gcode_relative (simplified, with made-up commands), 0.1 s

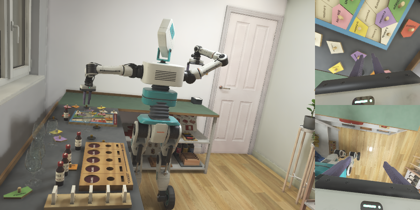R 282 -373 423, 0 0 -100, 0 -100 0, 128. L 316 587 86, 10 5 -99, -45 89 0, 31. Base. Camera -1830 495 614, 94 -25 -22, -22 -97 13

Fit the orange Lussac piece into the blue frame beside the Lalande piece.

T2 G91 G1 X18.1 Y12.7 Z-0.8 A0.3 B-0.7 C4.0 S31.0
